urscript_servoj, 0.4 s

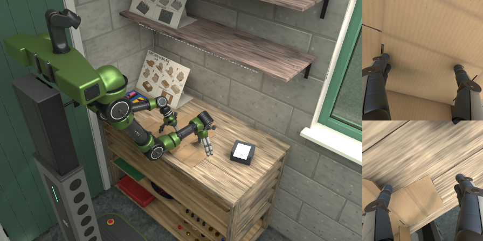R joints 10 21 77 27 -84 105, 617 -292 920, 0 -21 -98, -44 -88 19, 126, tips 0 -73 146, 12 74 147, -12 74 147. L joints -20 26 59 36 -67 112, 601 -32 876, 0 1 -100, 19 -98 -1, 126, tips 0 75 145, 12 -74 147, -12 -74 146. Torso joints 741. Camera -544 -1166 2274, 58 53 -62, 67 -74 0
servoj([0.1691, 0.3585, 1.3426, 0.4658, -1.4712, 1.8345]) # right
rq_move(0) # right
set_thumb([0.000, -0.073, 0.146]) # right
set_index([0.012, 0.074, 0.147]) # right
set_middle([-0.012, 0.074, 0.147]) # right
servoj([-0.3485, 0.4582, 1.0368, 0.6365, -1.1735, 1.9479]) # left
rq_move(0) # left
set_thumb([0.000, 0.075, 0.145]) # left
set_index([0.012, -0.074, 0.147]) # left
set_middle([-0.012, -0.074, 0.146]) # left
set_torso([0.741])

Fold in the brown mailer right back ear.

servoj([0.0777, 0.3558, 1.4042, 0.4425, -1.4892, 1.9415]) # right
set_thumb([0.000, -0.076, 0.145]) # right
servoj([-0.3462, 0.4591, 1.0140, 0.6501, -1.1652, 1.9298]) # left
rq_move(18) # left
set_thumb([0.000, 0.072, 0.147]) # left
set_index([0.012, -0.067, 0.149]) # left
set_middle([-0.012, -0.066, 0.150]) # left
